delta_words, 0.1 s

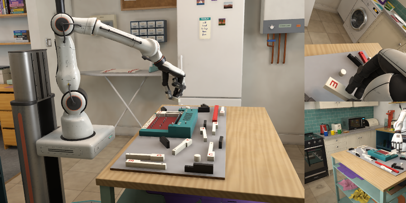R 99 320 1516, 0 100 1, 92 0 40, 8, tips 21 52 177, 34 81 178, 9 82 177, -14 59 80, -31 59 73. Base. Camera 434, -1 22 97, 100 3 0

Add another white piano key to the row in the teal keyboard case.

R left 5 near 25 ccw 8 close 8t501510497i499495498m500496498r500501499l500500500 B500500500
